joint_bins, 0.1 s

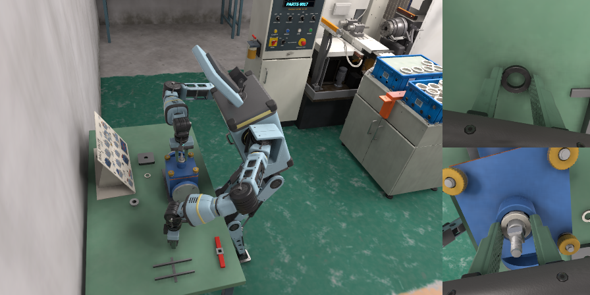R joints 122 0 -89 94 -82 90 5, 394 86 204, -1 0 -100, 100 -1 -1, 33. L joints 117 63 -118 90 91 -64 11, 496 440 14, 1 0 -100, 27 96 0, 33. Torso joints 427. Base. Camera 651 1382 1357, -26 -73 -63, -96 28 8

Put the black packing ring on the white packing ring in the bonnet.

128 128 128 129 128 128 128 99 137 130 124 133 130 124 130 0 128 128 128 128
